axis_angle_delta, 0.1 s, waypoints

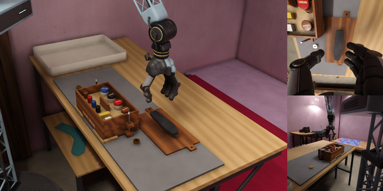R 722 169 186, -2 0 -100, 73 68 -2, 67, tips 0 -46 176, 30 44 178, 0 44 178, -30 44 178. Camera 889 -1025 891, -16 85 -51, 98 20 2

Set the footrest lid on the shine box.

position: 2.6 -0.3 -5.1; rotation: 0.14 -0.77 -0.63 1.3; gripper: 6.6; thumb: 0.0 0.0 0.0; index: 0.0 0.1 0.0; middle: 0.0 0.0 0.0; ring: 0.0 0.0 0.0
